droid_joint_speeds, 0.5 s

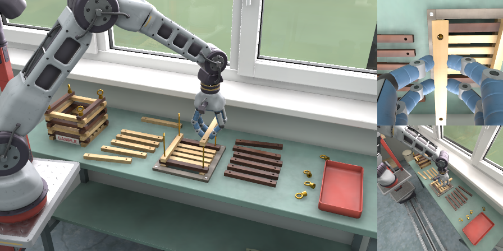R joints -34 35 91 0 53 -136, 816 334 859, 0 1 -100, -98 18 0, 12, tips 19 -13 146, 18 15 145, -18 15 146, -18 -14 146. Torso joints 296. Base. Camera 932 -828 1584, -13 85 -52, 99 16 0

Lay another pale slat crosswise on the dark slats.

[0.00, 0.21, 0.09, 0.00, -0.30, 0.00, 1.00, 0.000, 0.000, 0.000, 0.000, 0.000, 0.000, 0.000, 0.000, 0.000, 0.000, 0.000, 0.000, 0.000, 0.000, 0.000, 0.000]
